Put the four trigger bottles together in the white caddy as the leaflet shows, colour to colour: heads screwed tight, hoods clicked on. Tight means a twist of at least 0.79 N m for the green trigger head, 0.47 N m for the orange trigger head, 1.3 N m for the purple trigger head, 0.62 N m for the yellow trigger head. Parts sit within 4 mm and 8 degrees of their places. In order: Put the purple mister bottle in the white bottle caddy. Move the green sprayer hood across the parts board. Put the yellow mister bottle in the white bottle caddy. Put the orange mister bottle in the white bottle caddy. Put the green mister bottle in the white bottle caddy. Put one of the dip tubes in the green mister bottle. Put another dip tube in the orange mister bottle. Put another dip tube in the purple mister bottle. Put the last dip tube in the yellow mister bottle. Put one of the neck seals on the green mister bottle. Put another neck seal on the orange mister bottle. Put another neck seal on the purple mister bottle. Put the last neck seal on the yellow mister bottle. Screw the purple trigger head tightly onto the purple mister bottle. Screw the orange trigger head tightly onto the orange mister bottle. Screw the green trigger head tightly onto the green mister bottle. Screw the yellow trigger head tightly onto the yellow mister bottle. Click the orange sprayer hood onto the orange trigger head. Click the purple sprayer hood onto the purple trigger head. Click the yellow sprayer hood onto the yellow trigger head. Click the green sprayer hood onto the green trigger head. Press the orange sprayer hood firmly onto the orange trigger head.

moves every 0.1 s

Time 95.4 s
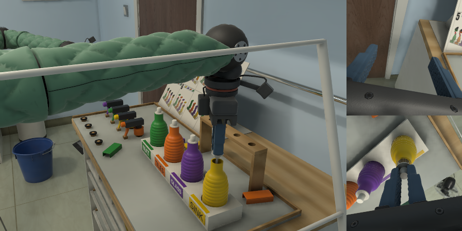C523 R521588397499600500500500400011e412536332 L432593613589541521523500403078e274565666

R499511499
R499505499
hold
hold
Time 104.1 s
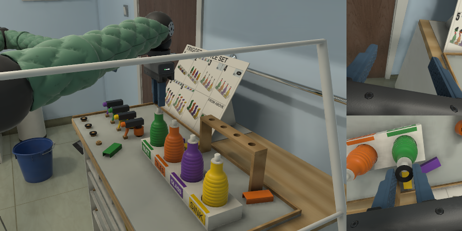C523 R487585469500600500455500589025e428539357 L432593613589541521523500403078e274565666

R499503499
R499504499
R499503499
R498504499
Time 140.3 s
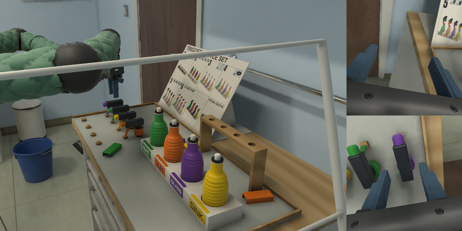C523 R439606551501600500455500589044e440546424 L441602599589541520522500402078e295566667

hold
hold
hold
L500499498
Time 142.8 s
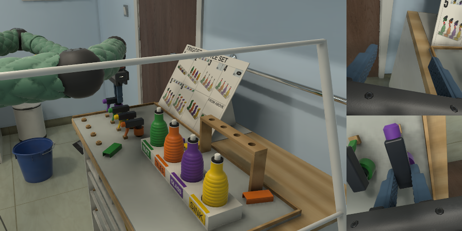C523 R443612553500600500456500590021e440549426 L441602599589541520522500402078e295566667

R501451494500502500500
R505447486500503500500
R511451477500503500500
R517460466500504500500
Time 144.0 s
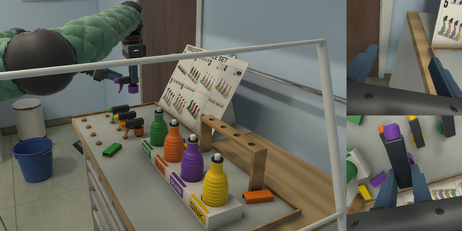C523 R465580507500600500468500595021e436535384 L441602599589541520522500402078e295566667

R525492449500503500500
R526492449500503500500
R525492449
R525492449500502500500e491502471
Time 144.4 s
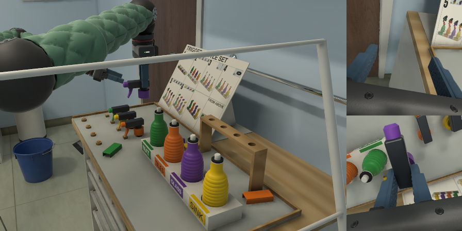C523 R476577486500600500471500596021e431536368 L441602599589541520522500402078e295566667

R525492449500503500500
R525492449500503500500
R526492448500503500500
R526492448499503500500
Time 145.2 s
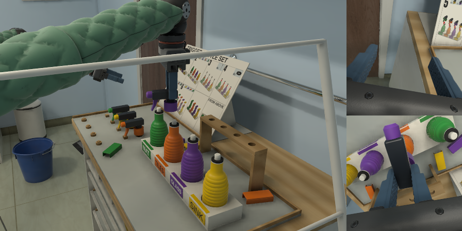C523 R498571443499600500479499598021e421537344 L441602599589541520522500402078e294566667

R525494449e494503488
R525500450500503500500
R523506453500503500500
R516514466499503499500
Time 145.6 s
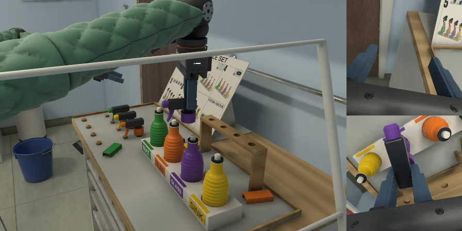C523 R508572422499600501483499599021e417539337 L441602599589541520522500402078e294566667

R508518481499502499500
R502512493
R500504498
hold
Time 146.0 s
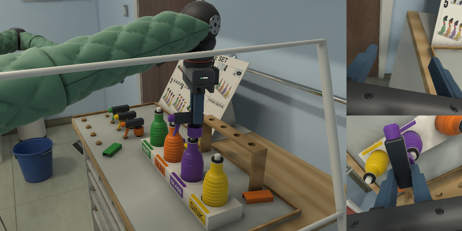C523 R511577417500600500485500599021e416542335 L441602599589541520522500402078e294566667

hold
R498501506
R497503512501501500500
R497508511
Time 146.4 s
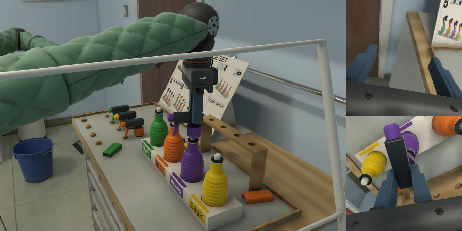C523 R510578420500600500486500599021e417542336 L441602599589541520522500402078e294566667

R498510503
R498507499
hold
hold
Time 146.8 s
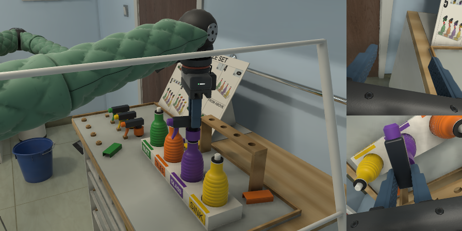C523 R510581421500600500486500599021e417543336 L441602599589541520522500402078e294566667

hold
R499499499
R500501499
R500504499
R499505500
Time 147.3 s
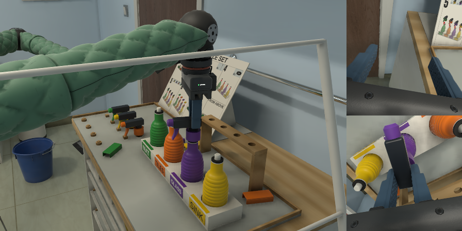C523 R510582422500600500486500599021e417544336 L441602599589541520522500402078e294566667

R499504500
R499504499
R499504499
R498505499
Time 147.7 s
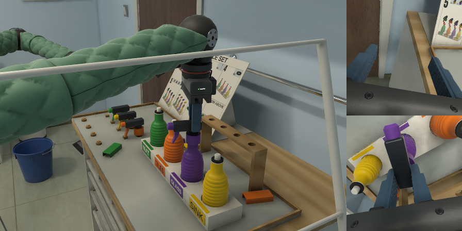C523 R510584422500600500486499599021e417545336 L441602599589541520522500402078e294566667

R498504499
R499504498
R499504499e504499506
R499499499e504501506
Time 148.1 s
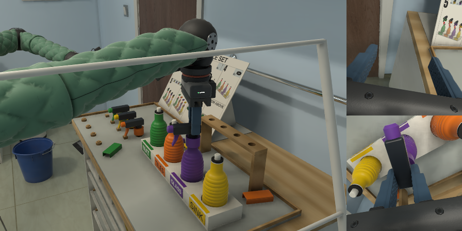C523 R510586422500600501486499599021e417545336 L441602599589541520522500402078e294566667

Re504506505
hold
hold
hold
hold
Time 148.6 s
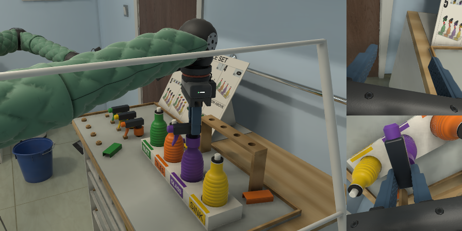C523 R510586422500600501486499599021e417546336 L441602599589541520522500402078e294566667

R499498499
R499498499500498500500
R499498499500488500500
R499498498500479500500
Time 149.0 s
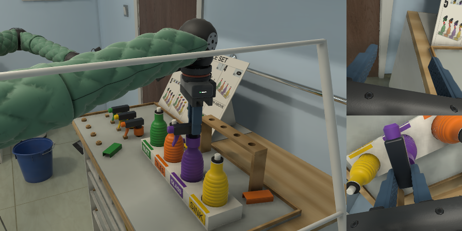C523 R510586422499600500475499597021e417546336 L441602599589541520522500402078e294566667

R499498498500483500500
R499499499500491500500
R499504499
R499508499500501499500
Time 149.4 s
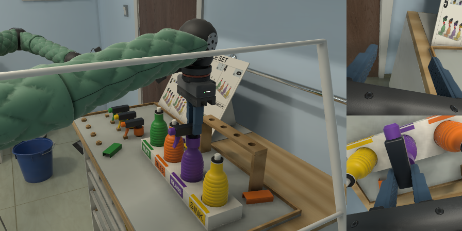C523 R510586422500600500463500593021e417547336 L441602599589541520522500402078e294566667

R499508499500512500500
R500508499500525500500
R500508499501539500500e503502504
R500508498501550500500e502500503
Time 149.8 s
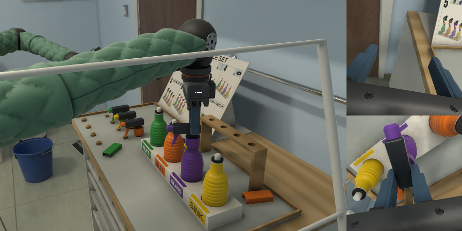C523 R510586422500600500504500600021e418546336 L441602599589541520522500402078e295566667

R499508499501554500500e502501503
R499508499500555500500e502502503
R499508499500555500500e503502504
R500508499501556500500e502501503
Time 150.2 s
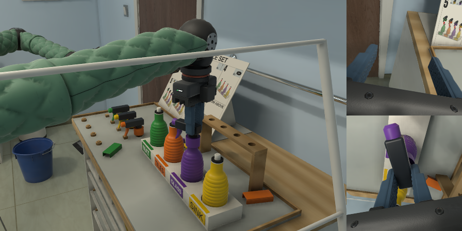C523 R510586421499600500573501568021e417544337 L441602599589541520522500402078e295566667

R500508499501556500500
R500508500500556499500
R499508500500556499500
R500508500500556499500
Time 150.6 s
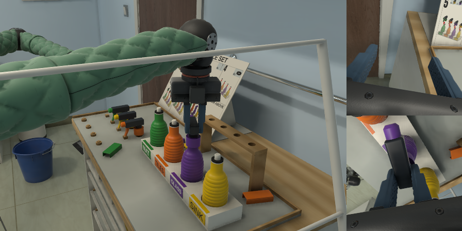C523 R510586422499600500600501495021e417543337 L441602599589541520522500402078e295566667

R500508499501556499500e502499503
R500508499501555499500
R500508499500557499500
R500508500500556499500
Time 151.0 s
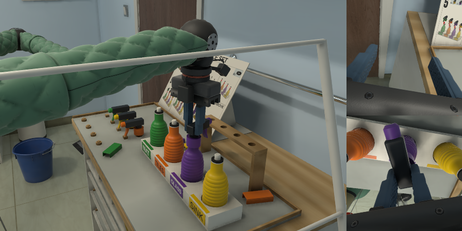C523 R510586422498600500566501425021e417541337 L441602599589541520522500402078e295566667

R501507500500555499500
R501507499500556498500e502498503
R500508498499556498500e501498502
R500507498499556499500e502497504
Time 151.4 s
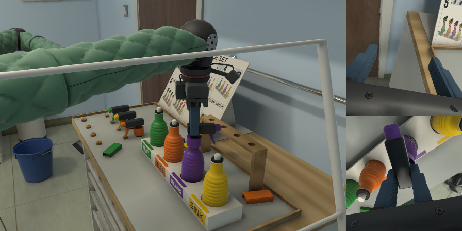C523 R510586422499600501493501400021e416540337 L441602599589541520522500402078e295566667

R500507497499555499500e502498504
R500507497499555499500e502498504
R500507497499557499500e503500504
R501507497499557500500e504499506
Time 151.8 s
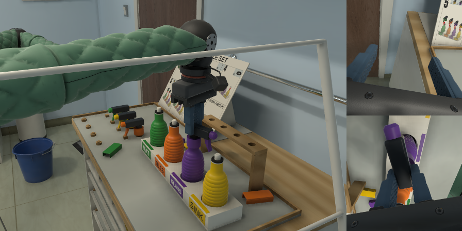C523 R510586422499600501424500435021e416538336 L441602599589541520522500402078e295566667

R501507497499556500500e503497506
R500507497498556500500e503497506
R499507497498556500500e503496506
R500507497498553500500
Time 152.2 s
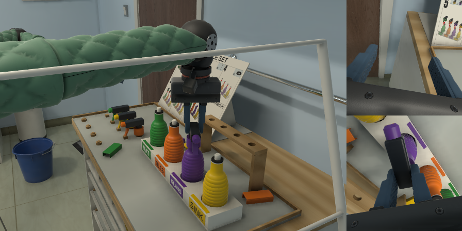C523 R510586422500600502400500508021e415535337 L441602599589541520522500402078e295566667

R499507497498533500500
R499507497498513500500
hold
hold
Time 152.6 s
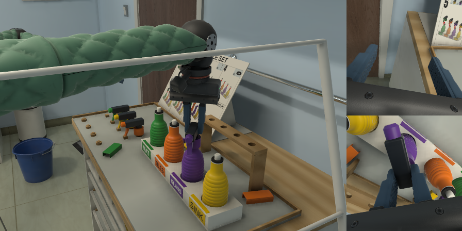C523 R510586422500600502404499527021e415534337 L441602599589541520522500402078e295566667

R499502497499501500500 L505498486
R499499497499499500500 L511498473
R500499497499489500500 L517499459
R499498498499477500500 L518498452
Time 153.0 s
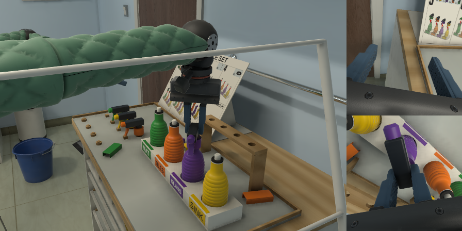C523 R510586421499600501401499517021e415534337 L446602586589541520522500402078e307567667

R498498499500463499500 L517498448e569502489
R498498500500451499500e505507504 L515498447e570503487
R498498499500445499500 L513497444e570504482
R499498499501446500500 L511498445
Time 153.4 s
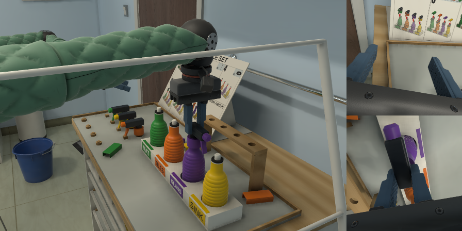C523 R510586422500600500414500450021e415536337 L452602564589541520522500402078e333568661

R499500499501445500500e505508505 L508499443
R499499499500445499500 L506499444
R498498499500445499500 L503499444
R499499500501445499500 L500499444
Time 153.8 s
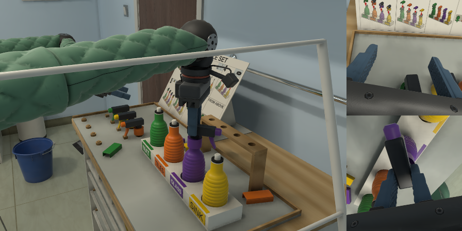C523 R510586421499600500477500403021e416538336 L455602541589541520522500402078e360571649

R499498500501446499500 L499498444e559505462
R499499500501446499500 L499498444e557505459
R499498500501446499500 L499498445e554507456
R499498501501444499500 L500499443e554506451
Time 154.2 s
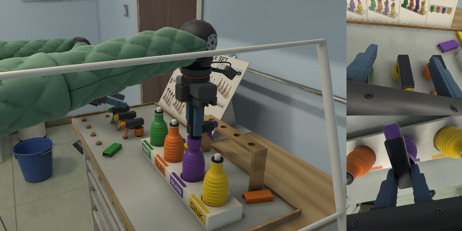C523 R510586421499600500553500415021e416540336 L454602517589541520522500402078e383573632

R499498501501445499500 L503499445
R499498501501446499500e505505506 L506499446
R499498501500446499500 L508498446
R499498501501445499500 L511498447
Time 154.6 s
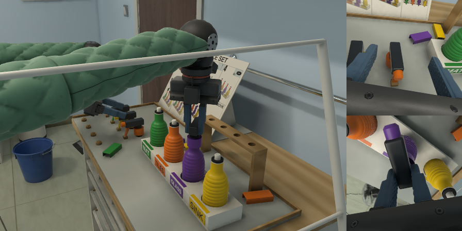C523 R510586421500600500598500479021e416542336 L457602494589541520522500403078e403574610

R498499501501445499500 L514499448
R499499501500446500500 L517499449
R499498502500445500500e506505508 L520499449
R499498502500445500500 L522499450
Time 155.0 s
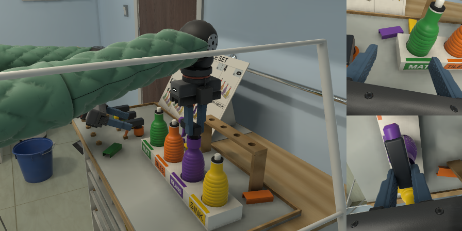C523 R510587421500600500583500556021e417544336 L465602471589541521522500403078e415576588

R498498501500446500500 L522498452
R498498501500446500500 L523498452
R498498501500446500500e505506506 L523498452
R498498501500446500500 L523498452
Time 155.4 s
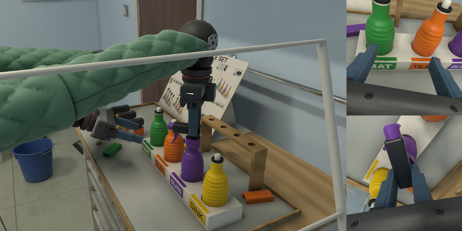C523 R510586421499600500519500598021e417546336 L475602450589541521523500403078e423576567

R499498501500444499500 L523498450
R499499501500449500500 L523499451
R499500501500468500500e504504506 L523498452
R499501502500488500500 L524498454
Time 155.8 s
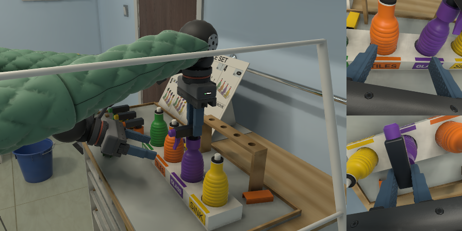C523 R510587421499600500461500592021e417547336 L485602429589541521523500403078e427576546

L522499462
R499501502 L521500471
L521502484
L520503496
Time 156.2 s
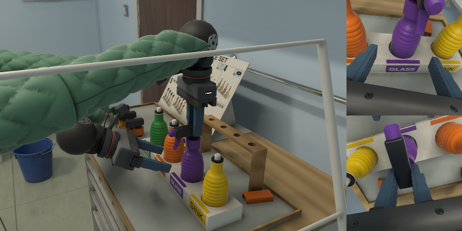C523 R510587421499600500460500592021e418546337 L494603418589541521523500403078e428576532

L519503504
L518503506
L518504507
L518504506
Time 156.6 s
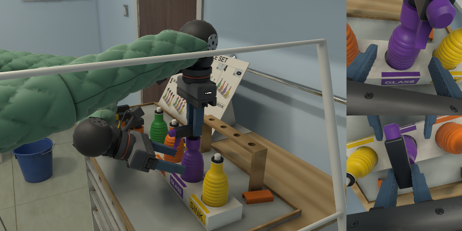C523 R510587421499600500460500592021e418546337 L502605420589541520522500403078e428577532

L518504506
L518504505e500503494
L517504506e500502495
L515503505
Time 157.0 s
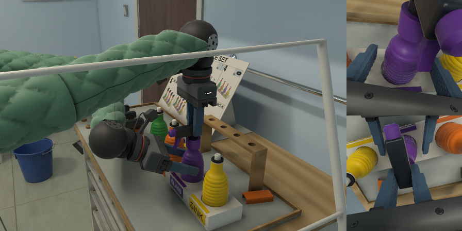C523 R510587421499600500460500592021e418546336 L510608421589541520522500403078e428577532

L509502504
hold
hold
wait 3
L498498502
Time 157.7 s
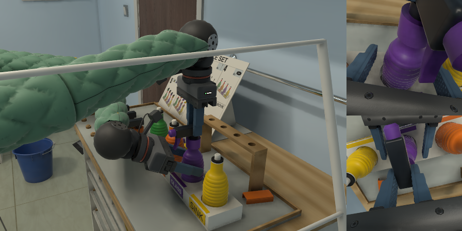C523 R510587421499600500460500592021e418546336 L512608422589541520522500402078e427577532

hold
L499498502
hold
hold
L498498501500500500460
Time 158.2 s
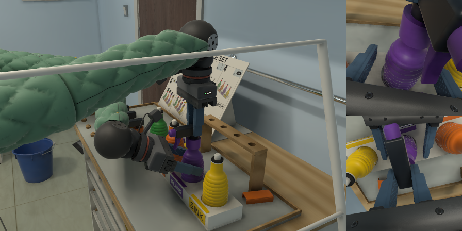C523 R510587421499600500460500592021e418546336 L512608422589541520522500402078e427577532

L498498501500500500460
L499498501500500500460
L499498501500499500490
R499502500 L499498501500499500490
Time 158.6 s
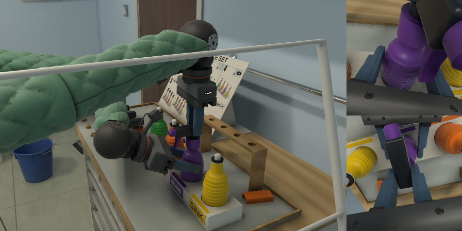C523 R510586421499600501460499592021e418546336 L512608422589541521522500403057e428577532

R499503500 L499498501500500500490
R499505500500503499500
R499505500500521499500
R499505500500542500500
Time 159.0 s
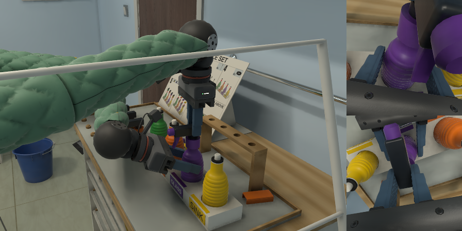C523 R510587421499600501478499598021e417546336 L511608422589541520522500402057e427577532

R499505500499555500500
R499505501499557500500e503503504
R499505501500557500500e503501504
R499505501500558500500e503501504
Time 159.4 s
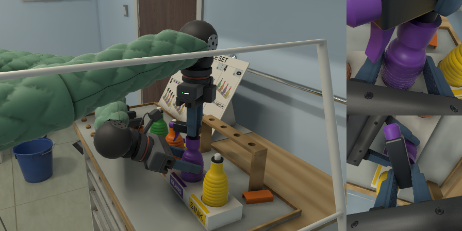C523 R510587421499600501554500584021e417545336 L512608422589541520522500402057e427577533

R499505501500558500500e503503504 L499498501
R499505502500558500500e503503504
R499505502500558499500e503502504
R499505502500557499500e503502504
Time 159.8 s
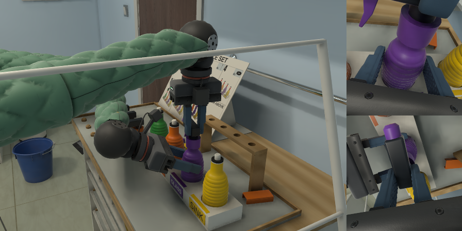C523 R510587421499600500599501517021e417543336 L512608422589541520522500402057e427577533

R500504502500558499500e503502504
R500504502500557499500e503502504
R500504502500558499500e503502504
R500504501500558499500e502501503
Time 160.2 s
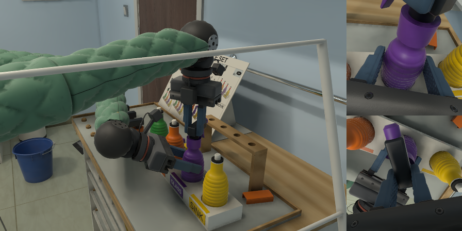C523 R510587421498600500581502441021e417542337 L512608422589541520522500402057e427577533

R500504501500558499500
R500504501499558498500
R500504501499558498500
R500504501499557499500
